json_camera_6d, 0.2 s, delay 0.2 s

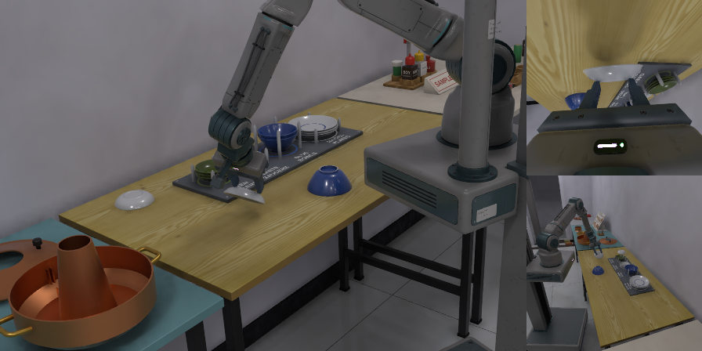R -36 21 1527, 14 52 84, -92 -24 30, 51. Base. Camera 679, -8 -92 -38
{"arm": {"position": [-0.036, 0.021, 1.527], "rotation": [-0.358, 0.819, -0.449, -0.923, -0.237, 0.303], "gripper": 0.051}, "base": [0.000, 0.000, 0.000]}

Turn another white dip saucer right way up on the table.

{"arm": {"position": [-0.046, 0.026, 1.525], "rotation": [-0.487, 0.601, -0.634, -0.873, -0.310, 0.376], "gripper": 0.041}, "base": [0.000, 0.000, 0.000]}
